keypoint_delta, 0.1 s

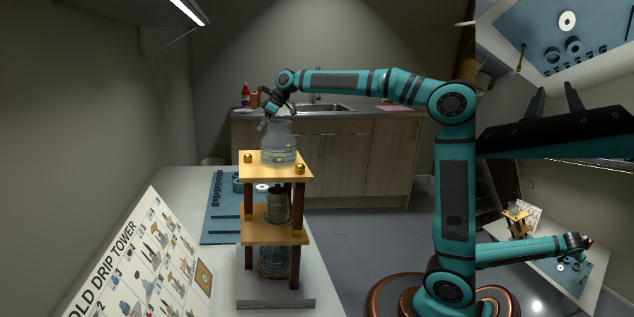R 95 291 1222, -48 87 12, -25 -1 -97, 37. Camera 562, -1 33 94, 100 2 0

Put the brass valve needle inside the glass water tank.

R501528563500499502500500502
